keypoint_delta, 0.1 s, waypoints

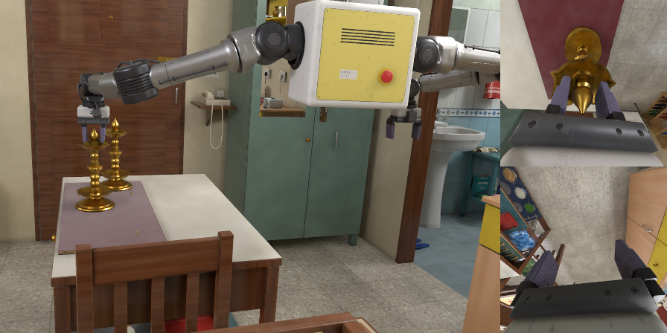R 575 271 1754, 0 100 0, 97 0 25, 94. L -491 313 1567, 0 100 0, -98 0 -21, 43. Base. Camera 560, 1 23 97, 100 -6 0

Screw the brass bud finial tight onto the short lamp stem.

L499499500525501463477500538 B500500500
